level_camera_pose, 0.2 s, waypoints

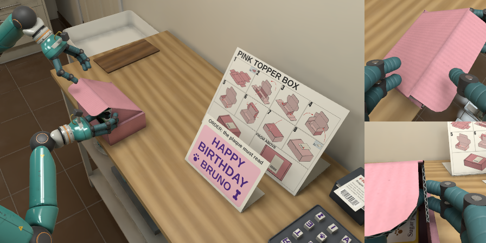R -230 803 854, 81 9 58, 58 -1 -81, 0, tips 0 -7 144, 12 6 145, -12 7 146. L -348 711 977, 62 77 -17, -32 4 -95, 57, tips 0 38 145, 12 -37 147, -12 -37 147. Base. Camera 912, 0 69 72, 100 0 0
R443701464581509558558499419000t500500500i500500500m500500500 L413678494562577483468504405057t500500500i500500500m500500500 B500500500

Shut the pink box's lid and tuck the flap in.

Rt500523486i500479489m500482491 L420681485557575468444507417058t500501500m500501500
